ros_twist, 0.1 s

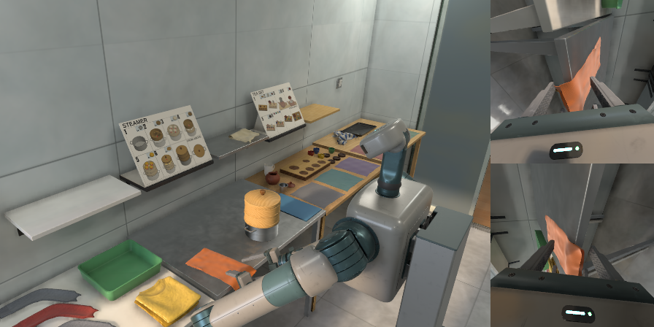R 601 -53 3, 83 30 -48, -50 1 -86, 90. L 604 50 -6, 82 -32 -48, 50 0 86, 90. Base. Camera -241 1033 1126, 57 -71 -40, -78 -63 1

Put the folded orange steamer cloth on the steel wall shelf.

right_twist: {linear: {x: 0.000, y: -0.005, z: 0.055}, angular: {x: 0.00, y: 0.00, z: 0.00}}
right_gripper: {position: 0.090}
left_twist: {linear: {x: -0.020, y: 0.014, z: 0.073}, angular: {x: 0.00, y: 0.00, z: 0.00}}
left_gripper: {position: 0.090}
cmd_vel: {linear: {x: 0.000, y: 0.000}, angular: {z: 0.00}}
